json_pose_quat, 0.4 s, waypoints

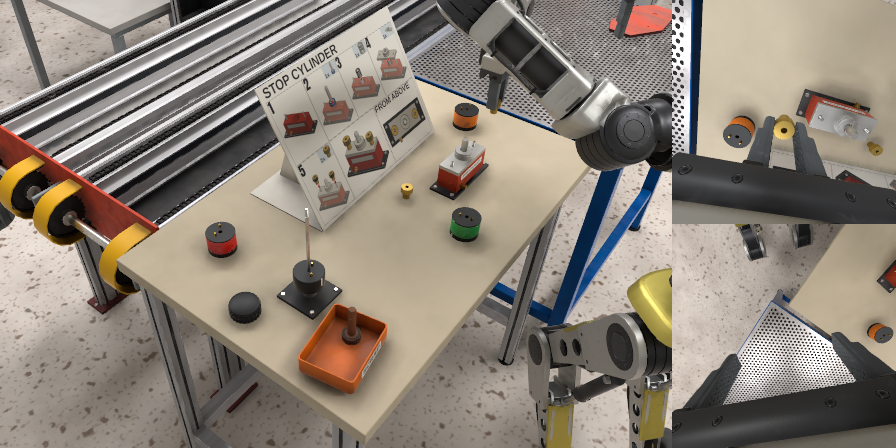R 402 -32 1092, 0 0 -100, 0 100 0, 110. L 434 242 939, 0 0 -100, -71 70 0, 23. Base. Camera -681 773 1699, 72 -12 -68, -17 -99 0
{"right": {"position": [0.402, -0.032, 1.092], "rotation": [0.000, 0.000, -1.000, -0.001], "gripper": 0.110}, "left": {"position": [0.434, 0.242, 0.939], "rotation": [0.001, 0.384, -0.923, 0.000], "gripper": 0.023}, "base": [0.000, 0.000, 0.000]}

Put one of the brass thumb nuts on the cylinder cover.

{"left": {"position": [0.400, 0.281, 0.940], "rotation": [-0.002, 0.731, -0.682, 0.000], "gripper": 0.013}, "base": [0.000, 0.000, -0.001]}
